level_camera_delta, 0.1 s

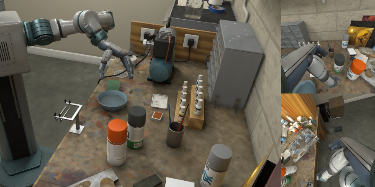R -470 435 625, 78 62 9, -35 55 -76, 93, tips 15 -10 122, 21 103 119, 4 105 123, -13 105 119, -28 101 98. L -47 473 807, 8 83 -55, -99 0 -14, 87, tips 15 4 122, 21 -98 121, 4 -99 123, -12 -100 120, -29 -98 101. Camera 728, 4 56 83, 100 -8 0

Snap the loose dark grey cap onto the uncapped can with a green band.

done
